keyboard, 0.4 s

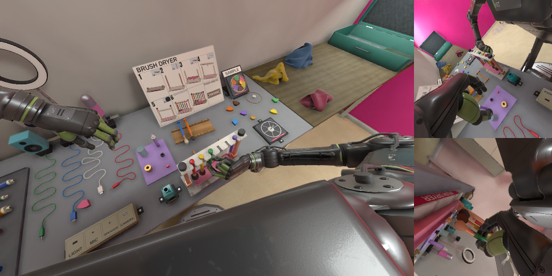R 16 492 218, -90 2 44, -44 -2 -90, 8, tips 16 35 124, 24 58 125, 7 59 124, -10 43 56, -22 42 51. L -306 344 205, 1 100 1, -99 1 -16, 42, tips 15 -18 124, 24 -75 125, 6 -76 126, -10 -40 66, -22 -39 59. Base. Head -16 56. Camera 626, 0 83 55, 100 0 0

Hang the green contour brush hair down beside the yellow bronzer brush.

R> f2 w1 x8 L> x1
